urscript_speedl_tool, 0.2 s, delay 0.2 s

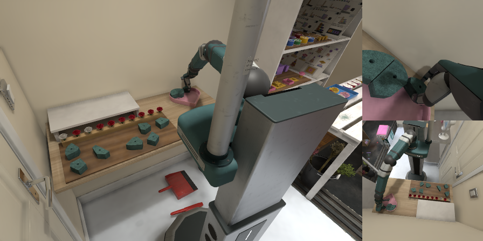R 85 684 1274, 13 99 7, -35 -2 94, 22, tips 16 20 124, 15 70 125, 6 43 70. Base. Camera 734, 3 61 79, 100 -6 0

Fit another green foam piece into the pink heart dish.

speedl(in_tool([0.000, 0.000, 0.000, 0.00, 0.00, 0.00]), a=5)
rq_move(204)
set_thumb([0.000, 0.000, 0.000])
set_index([0.002, 0.005, 0.002])
set_middle([0.000, 0.000, 0.000])
set_base([0.000, 0.000, 0.00])
